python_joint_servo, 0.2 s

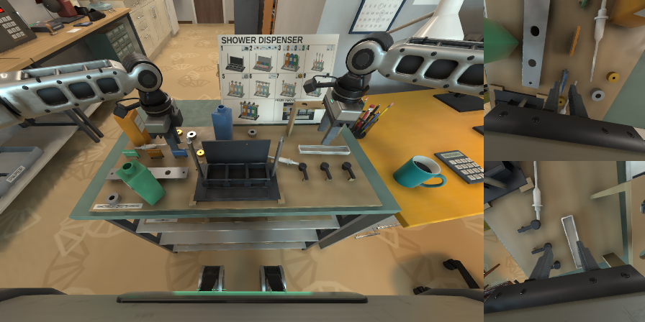R joints 97 50 -100 97 93 -84 -37, 470 -241 109, 2 0 -100, 99 -10 2, 46. L joints 87 45 -93 97 87 -85 -36, 465 207 73, 0 0 -100, 100 3 0, 18. Torso joints 388. Base. Head 0 52. Camera 115 0 434, 62 0 -79, 0 -100 0
right.servo_j([1.692, 0.872, -1.749, 1.702, 1.624, -1.463, -0.649])
right.gripper.move(0.046)
left.servo_j([1.512, 0.794, -1.619, 1.699, 1.515, -1.486, -0.631])
left.gripper.move(0.018)
torso.move(0.388)
base.move(0.000, 0.000, 0.000)
head.move(0.001, 0.908)

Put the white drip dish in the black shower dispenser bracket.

right.servo_j([1.616, 0.899, -1.765, 1.614, 1.580, -1.394, -0.808])
head.move(0.004, 0.907)
